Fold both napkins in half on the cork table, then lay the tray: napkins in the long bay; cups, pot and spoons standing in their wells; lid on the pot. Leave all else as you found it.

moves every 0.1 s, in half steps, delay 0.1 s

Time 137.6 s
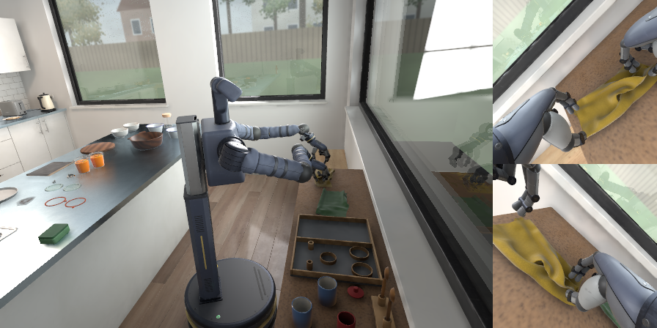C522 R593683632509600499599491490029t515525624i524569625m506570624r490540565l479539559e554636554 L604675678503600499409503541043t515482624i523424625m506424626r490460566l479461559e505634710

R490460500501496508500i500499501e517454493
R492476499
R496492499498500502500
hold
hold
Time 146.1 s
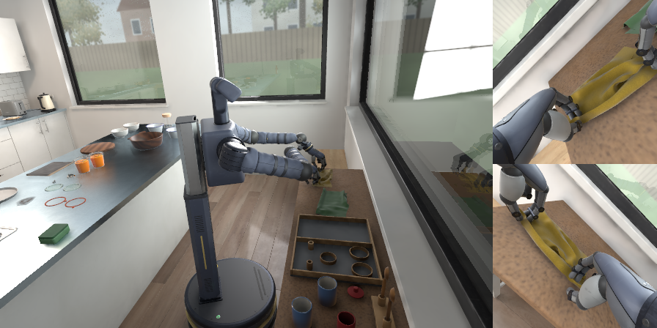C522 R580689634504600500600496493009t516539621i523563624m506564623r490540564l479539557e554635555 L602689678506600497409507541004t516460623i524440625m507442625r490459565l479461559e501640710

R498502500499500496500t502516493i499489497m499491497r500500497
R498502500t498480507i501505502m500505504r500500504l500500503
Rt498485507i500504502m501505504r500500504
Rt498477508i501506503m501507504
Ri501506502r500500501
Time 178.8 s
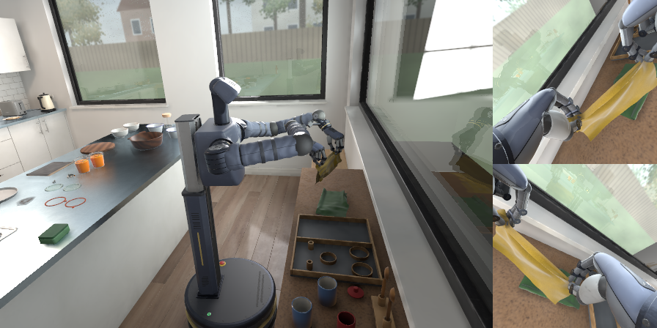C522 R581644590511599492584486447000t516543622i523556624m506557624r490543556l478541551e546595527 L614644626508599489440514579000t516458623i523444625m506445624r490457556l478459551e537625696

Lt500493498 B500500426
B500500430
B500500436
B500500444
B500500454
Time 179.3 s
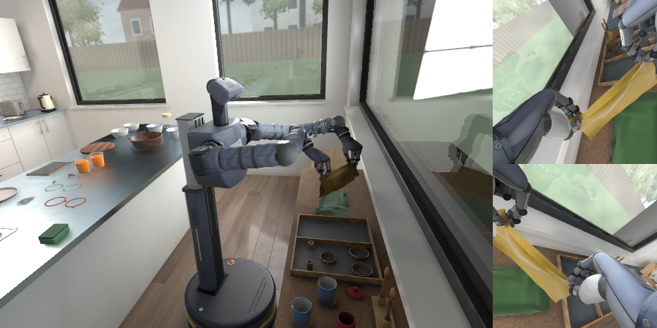C522 R577644556509599490566486426000t516543622i523556624m506557624r490543556l478541551e527595505 L618644581505599487463514592000t516458623i523444625m506445624r490457556l478459551e563625670

R500498502 B500500466
L501500504 B500500478
R501498504
R501500504 L501500506
hold
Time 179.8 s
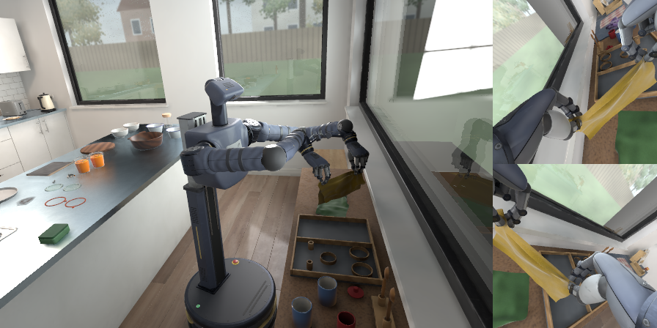C522 R573644542508599489557486419000t516543622i523556624m506557624r490543556l478541551e517595497 L617644563503599487474514596000t516458623i523444625m506445624r490457556l478459551e572625657

hold
hold
R498500498
hold
hold
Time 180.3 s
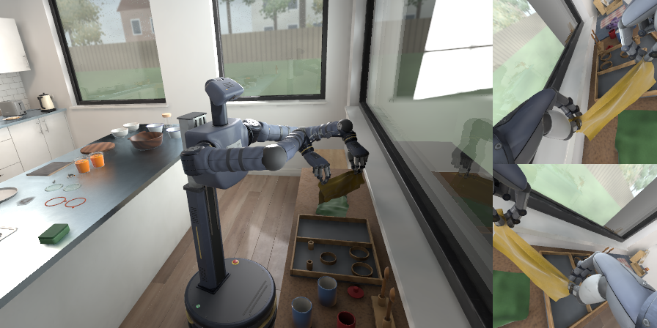C522 R573644543508599489558486419000t516543622i523556624m506557624r490543556l478541551e518595498 L617644564503599487474514595000t516458623i523444625m506445624r490457556l478459551e572625658

hold
hold
hold
R489500484500508500500 L493500471500508500500
R478500467500516500500e491486483 L488500441500516500500
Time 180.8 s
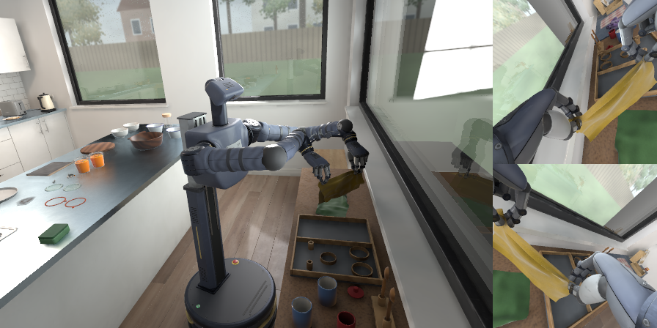C522 R573644543508599489558486419000t516543622i523556624m506557624r490543556l478541551e518595498 L617644564503599487474514595000t516458623i523444625m506445624r490457556l478459551e572625658

R470500452500522500500e484466476 L481500414500524500500
R464498441500528500500e479456473 L477498398500528500500
R462498442500530500500e478454475 L476498393500528498500
R464498443500530500500e476450480 L474498395500528498500
R466500443500530500500e475450482 L472500397500528500500
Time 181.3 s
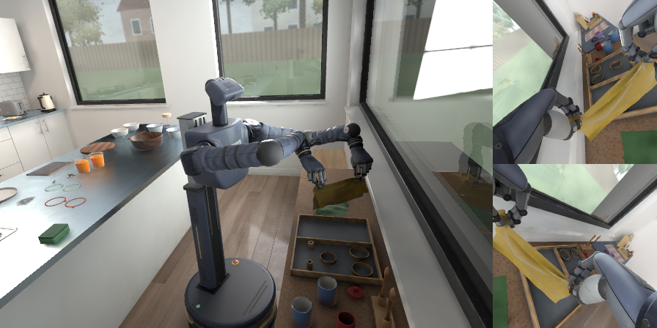C522 R565644530506599487539486409000t516543622i523556624m506557624r490543556l478541551e513587491 L612644541501599486495514599000t516458623i523444625m506445624r490457556l478459551e577626637

R468500445500528502500e473450484 L472498395500528500500
R468498443500528502500e474450488 L472500395500530498500
R470498442500530500500e472450491 L470498396500530498500
R472498444500530500500e474460490 L468500396500528500500
R473498448500528502500e479482483 L468498398500526500500
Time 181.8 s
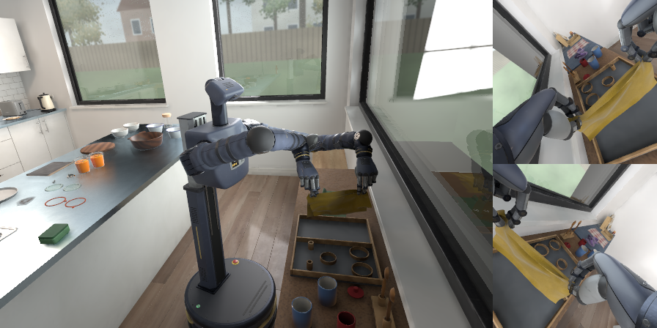C522 R556644515502599487512486402000t516543622i523556624m506557624r490543556l478541551e506574487 L604644513497599487522513597000t516457623i523444625m506445624r490457556l478459551e577621607

R478498453500524502500e482496479 L475498413500524498500
R481500463500518500500 L480500430498518498500
R490500479498510500500 L488500464498510500500
L496498490
R501500504
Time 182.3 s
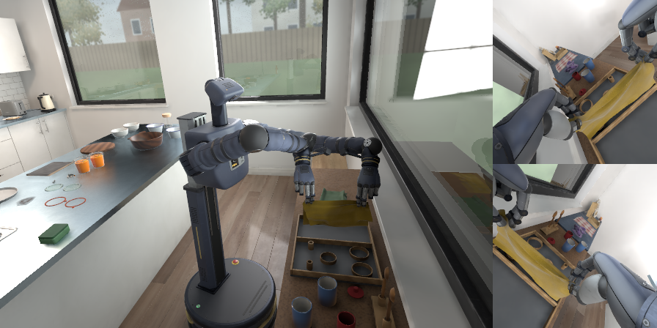C522 R551644503499599487493487401000t516543622i523556624m506557624r490543556l478541551e501571482 L597644492494599488541514590000t516457623i523444625m506445624r490457556l478459551e566611580

hold
hold
hold
R498498498
hold
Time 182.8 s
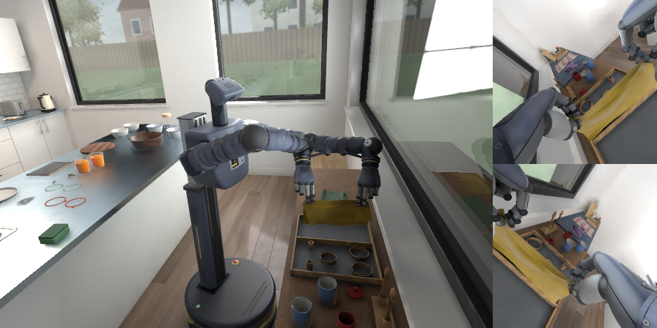C522 R551644504499599486493486401000t516543622i523556624m506557624r490543556l478541551e501571483 L597644492494599487541514590000t516457623i523444625m506445624r490457556l478459551e566611580

hold
hold
hold
L500500500
hold
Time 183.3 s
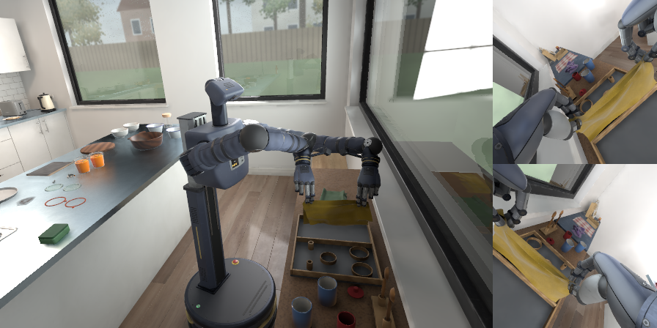C522 R551644504499599486493486401000t516543622i523556624m506557624r490543556l478541551e501571482 L598644492494599487541514590000t516457623i523444625m506445624r490457556l478459551e566611580

hold
hold
hold
hold
hold
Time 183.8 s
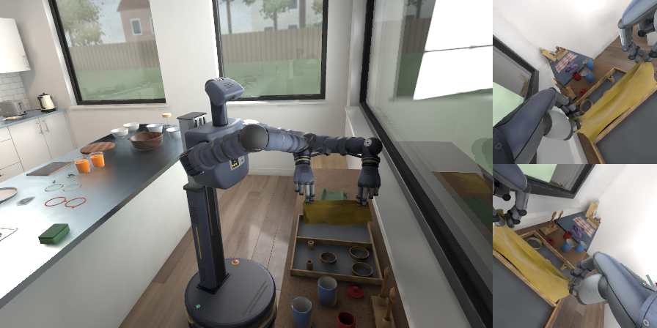C522 R551644504499599486493486401000t516543622i523556624m506557624r490543556l478541551e501571482 L598644492494599487541514590000t516457623i523444625m506445624r490457556l478459551e566611580

hold
hold
hold
hold
hold
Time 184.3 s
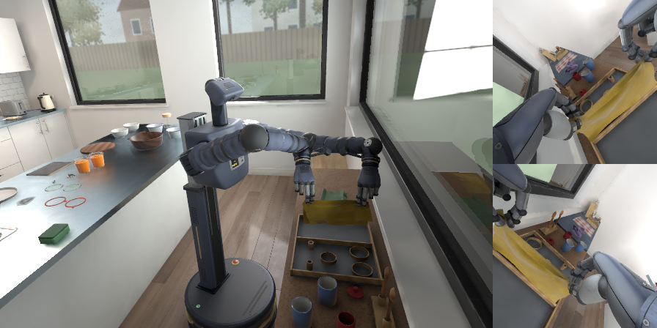C522 R551644504499599486493486401000t516543622i523556624m506557624r490543556l478541551e501571482 L598644492494599487541514590000t516457623i523444625m506445624r490457556l478459551e566611580

hold
hold
hold
hold
hold
R500524502 L501524504
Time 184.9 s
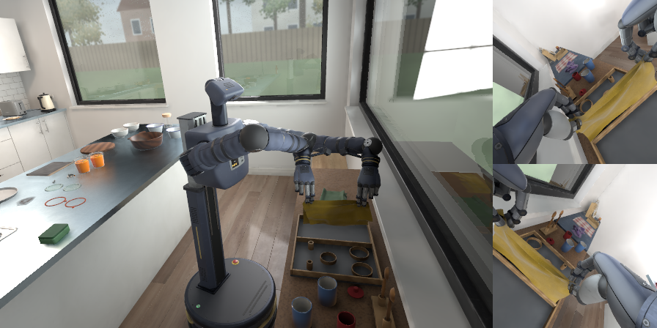C522 R551644504499599486493486401000t516543622i523556624m506557624r490543556l478541551e501571482 L598644492494599487541514590000t516457623i523444625m506445624r490457556l478459551e566611580

R501550506 L501548506
R502568514502500500500 L504568511502500500500
R505574517 L507576519
R506572525504500499500 L506572525504500497500
R507562531506500499500e525536518 L507562531506500497500
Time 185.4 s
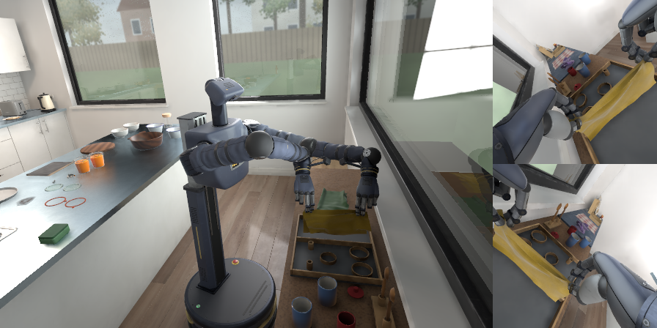C522 R551657506499599487493487401000t516543622i523556624m506557624r490543556l478541551e506579484 L598657495494599488541513590000t516457623i523444625m506445624r490457556l478459551e567619583

R508556535508500499500e524532522 L506556535506500497500
R508552537508500499500 L508554537508500497500
R508546537508500501500 L508546537508500497500
R508540535508500499500 L508540535506500497500
R508536535508500499500 L508538535506500497500
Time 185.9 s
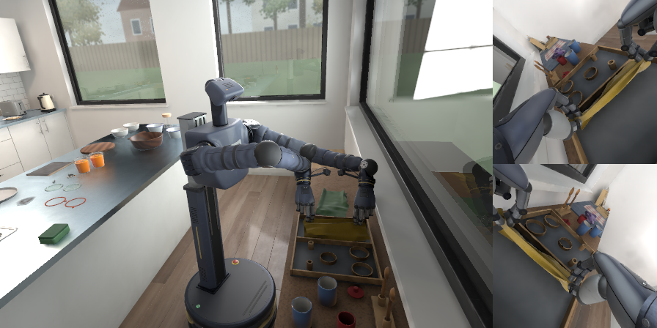C522 R554672516499600493493493400000t516543622i523556624m506557624r490543556l478541551e512589489 L601672504497600494541507591000t516457623i523444625m506445624r490457556l478459551e569629591

R508534537506500499500 L508534535506500497500e509512527
R508532535506500499500e513538514 L510530537506500497500
R507528531506500499500e507542505 L508526533506500499500
R503516520504500499500e505532503 L503518518504500499500
Re500510498 L501506506
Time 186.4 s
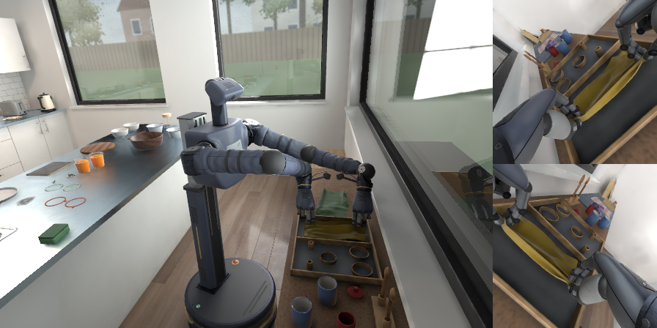C522 R556682525500600499493499400000t516543622i523556624m506557624r490543556l478541551e516599493 L603681514500600499541501591000t516457623i523444625m506445624r490457556l478459551e571633599

hold
hold
R500500500
hold
Rt500503499i500498500m500499500 Lt500495498i500503498m500502499l500500501
Rt499495501i500503501m500503501r500498504l501498502 Lt500503500i500498499m501497500r500500503l501501503
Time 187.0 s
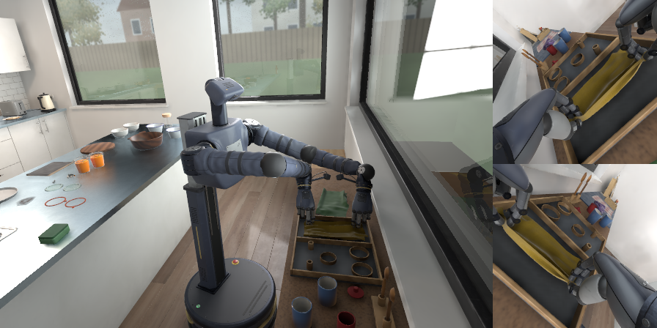C522 R556682526500600500493500400000t516543622i523556624m506557624r490543556l478541551e516601493 L603682515500600500541500591000t516457623i523444625m506445624r490457556l478459551e571633599

Rt499487502i501509501m500508501r500496505l500499504 Lt499512501i500492500m501490501r500504506l501502507
Rt499485502i501510500m500510501r500498505l501498505 Lt499516502i500490501m501489501r500504507l501501505
Lr500502506l500501503
Rr500499503l500500502 Ll500500502
Rr500500502l500500502 Lt500502500i500499500
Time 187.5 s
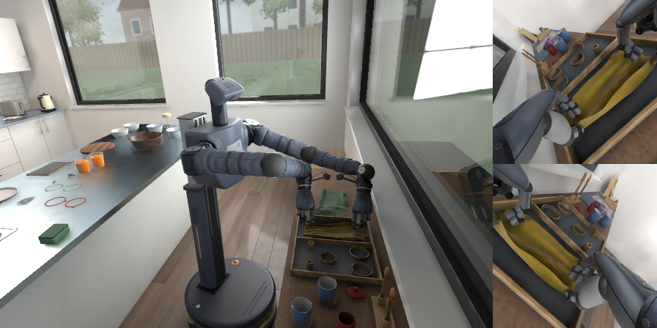C522 R556682526500600500493500400022t515529624i524565625m506566625r490540562l479539556e516601493 L603682515500600500541500591022t515471624i524434626m507434625r490461564l479460557e571633599

Rr500500502 Lr500500501l500500502
Rr500500502l501499502 Lr500500501
Rr500500502l500500502
hold
Rr500501501l500500501 Ll501500500
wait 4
R500500502
hold
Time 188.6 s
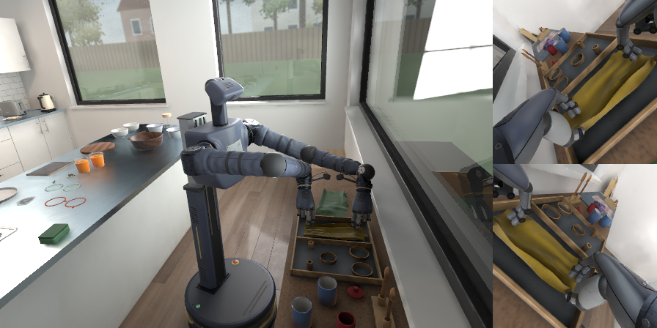C522 R556682526500600500493500400025t515527624i524566625m506567625r490540566l478539560e516601493 L603682515500600500541500591024t515473624i524433626m507434625r490460566l479461559e571633599

hold
hold
R506488521e503516506 L506488521
R509474541t500495500i500505500m500504500e506532511 L509474541t500504500i500496500m500496500
R507448539500496500500t500491500i500509500m500509500e503530504 L509448543500498500500t500509500i500491500m500491500
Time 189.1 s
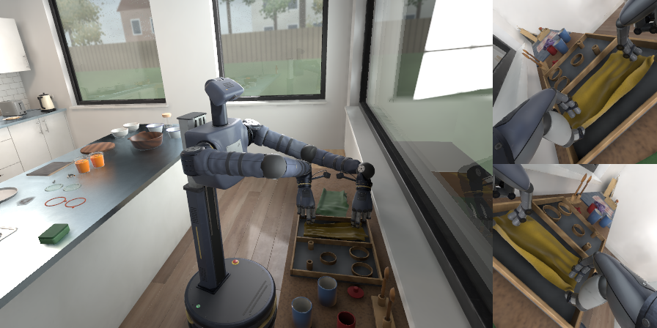C522 R557680529500600500493500400025t515527624i524567625m506567625r490540566l478539560e517602494 L604681517500600500541500591025t515473624i524433626m507433625r490460566l479461559e572633601

R502428522500492500500 L508428533500492500500
R492434499500480500500 L508432533500480500500
R485452486500468500500 L507452541500468502500
R488470490500464500500 L507470554500464502500
R493482497500464500500 L507482564500464500500
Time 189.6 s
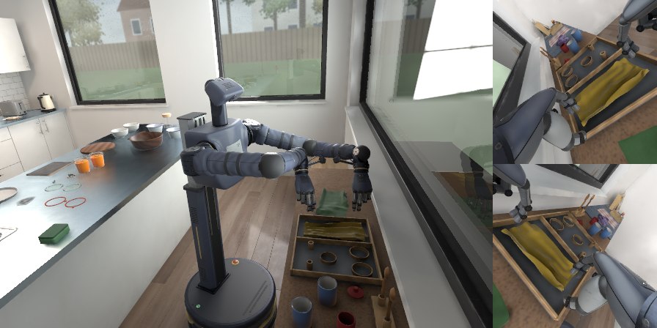C522 R556666532500600500511500401042t515518624i524575625m506576625r490540566l478539560e515600491 L606665528500600500524500597042t515482624i524424626m507425625r490460566l479461559e576631616

R499490506500462500500 L504490572500462500500
R504496513500462500500 L501496579500462502500
R511498516500462500500e498484498 L498500584500462502500e488496597
R514500520500464500500e498484500 L496500584500462500500
R516500522500464500500 L494500584500464500500
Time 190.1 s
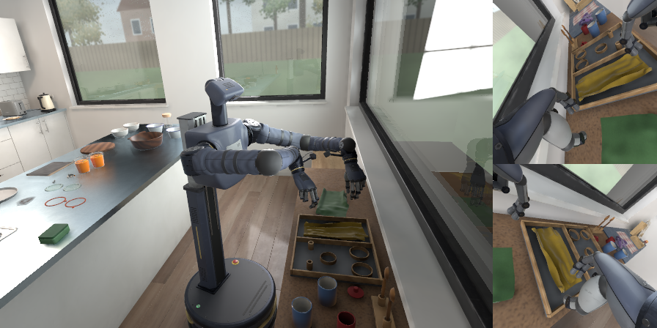C522 R557664534500600500545500411042t515518624i524575625m506576625r490540566l479539560e512595487 L607664549500600500488500599042t515482624i524424626m507425625r490460566l479461559e575632641

R518500521500462500500 L492500583500464502500
R520498521500462500500 L489500581500462502500
R522500523500462500500 L487500579502462500500
R524500524500464500500 L485500580502464500500
R527500526502464500500 L483500578500464502500
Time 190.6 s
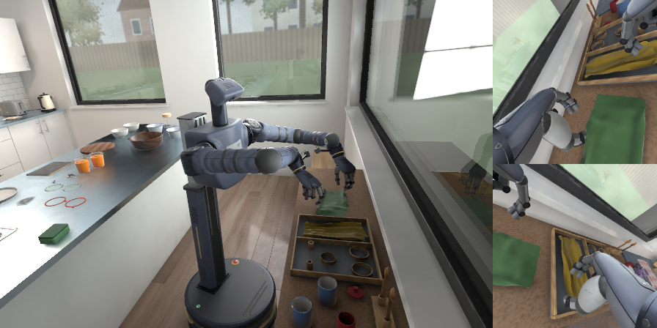C522 R563664541499600500573500432042t515518624i524575625m506576625r490540566l479539560e512594487 L604664572501600500455500589042t515482624i524424626m507425625r490460566l479461559e567629665

R529500528502462500500e500494502 L482500576500462502500
R531500527500462498500 L480502574500462500500
R532506531500462498500 L478508571500464500500
R533516537502462498500 L477516567500464500500
R535532541502464498500 L476530563500462500500
